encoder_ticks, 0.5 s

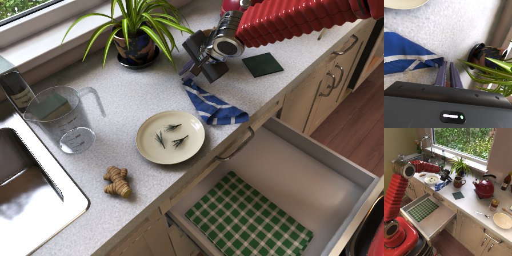R joints -8 34 88 -22 19 -63, 812 79 324, 65 -3 -76, 76 1 65, 11. Camera 292 552 882, 48 -44 -76, -73 -68 -7
1955,2438,3046,1793,2265,1333,11

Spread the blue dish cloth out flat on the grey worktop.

1959,2467,2998,1817,2280,1305,15
